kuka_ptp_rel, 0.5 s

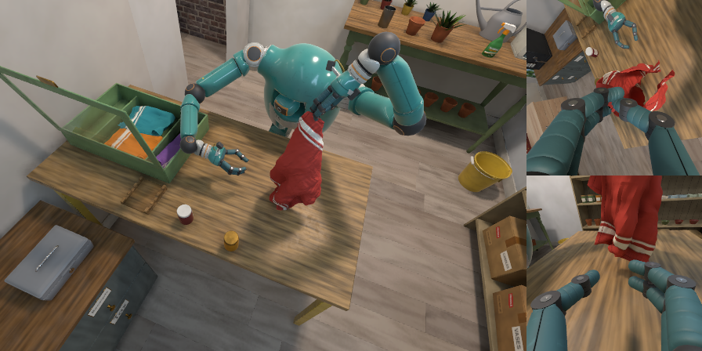R joints 72 48 -48 78 142 -71 4, 490 -14 117, -33 92 -23, 94 34 0, 36, tips 0 -27 145, 12 26 147, -12 26 146. L joints 126 77 -41 92 -65 107 -143, 454 204 490, 33 -38 -86, -84 29 -45, 0, tips 0 3 143, 12 4 143, -12 -4 147. Torso joints 420. Base. Camera 1080 342 1021, -53 -23 -81, -52 85 9

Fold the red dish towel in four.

R: PTP_REL {A1 -0.06, A2 0.11, A3 0.03, A4 0.25, A5 -0.01, A6 0.12, A7 0.06}
R: GRIP(35.7)
L: PTP_REL {A1 -0.20, A2 -0.39, A3 -0.20, A4 -1.72, A5 -0.87, A6 0.28, A7 -1.65}
SET_base({forward -6.7, left -3.7, turn_left 0.00})
